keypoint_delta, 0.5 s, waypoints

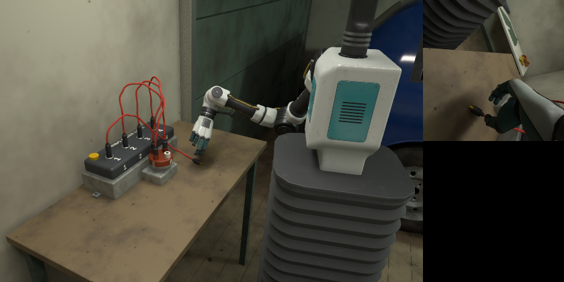R -36 672 1188, -35 94 1, -1 0 -100, 29, tips 15 25 124, 24 69 125, 7 69 125, -10 40 66, -21 39 60. Base. Camera 1567, 1 47 88, 100 -3 0

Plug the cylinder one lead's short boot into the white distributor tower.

R493550502493496508489496499t500500500i500500500m500500500r500500500l500499500 B500500500
